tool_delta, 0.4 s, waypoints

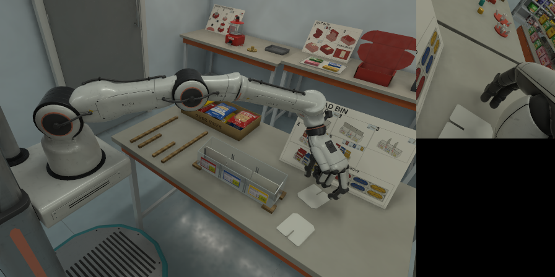R 458 652 666, -1 100 1, 54 1 -84, 90, tips 21 10 176, 34 122 178, 9 122 178, -14 57 94, -30 55 85. Base. Camera 723, 4 59 81, 100 -7 0

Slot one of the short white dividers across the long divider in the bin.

R497498553500501498499i500500500m500500500r500500500l500500500 B500500500
